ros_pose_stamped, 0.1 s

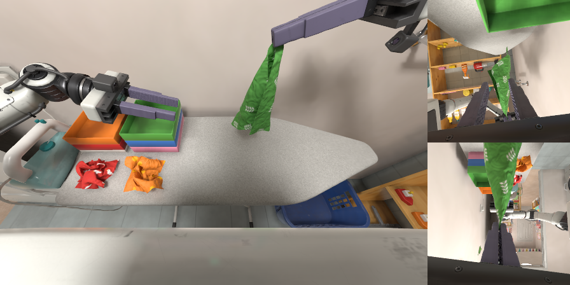R 430 -112 1249, 3 93 -36, -99 8 13, 3. L 423 107 1093, 0 -96 -28, 100 0 0, 40. Base. Head 0 55. Camera 142 0 1343, 57 0 -82, 0 -100 0
right_pose: {position: {x: 0.4299, y: -0.1118, z: 1.2495}, orientation: {x: -0.533, y: 0.629, z: 0.421, w: 0.378}}
right_gripper: {position: 0.0028}
left_pose: {position: {x: 0.4233, y: 0.1074, z: 1.0934}, orientation: {x: 0.564, y: 0.566, z: -0.426, w: 0.425}}
left_gripper: {position: 0.0402}
base: {forward: 0.0000, left: 0.0000, turn_left: 0.000}
head: {pan: 0.001, tilt: 0.959}

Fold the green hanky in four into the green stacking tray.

right_pose: {position: {x: 0.4291, y: -0.1120, z: 1.2491}, orientation: {x: -0.560, y: 0.590, z: 0.418, w: 0.403}}
right_gripper: {position: 0.0058}
left_pose: {position: {x: 0.4243, y: 0.1064, z: 1.0933}, orientation: {x: 0.562, y: 0.564, z: -0.428, w: 0.427}}
base: {forward: 0.0002, left: 0.0000, turn_left: 0.000}
head: {pan: -0.001, tilt: 0.958}
